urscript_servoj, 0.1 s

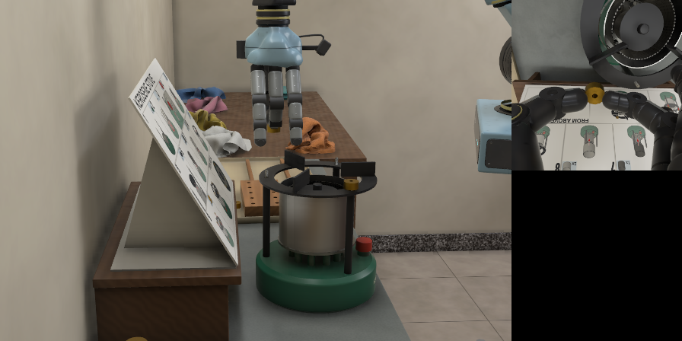R joints -13 25 32 106 -12 52 -59, 540 391 1084, -2 5 -100, -32 95 5, 16, tips 0 -23 158, 30 95 176, 0 16 160, -30 95 176. Torso joints 522. Base. Camera 240 1598 1369, 26 -92 -29, -96 -27 0
servoj([-0.2184, 0.4303, 0.5563, 1.8526, -0.2148, 0.9121, -1.0364])
rq_move(229)
set_thumb([0.000, -0.023, 0.158])
set_index([0.030, 0.095, 0.176])
set_middle([0.000, 0.016, 0.160])
set_ring([-0.030, 0.095, 0.176])
set_torso([0.522])
set_base([0.000, 0.000, 0.0000])

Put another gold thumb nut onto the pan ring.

servoj([-0.3320, 0.5005, 0.5211, 1.7731, -0.2429, 0.9073, -0.8649])
rq_move(253)
set_thumb([0.000, -0.019, 0.156])
set_index([0.030, 0.096, 0.176])
set_middle([0.000, 0.011, 0.157])
set_base([0.000, 0.000, 0.0001])
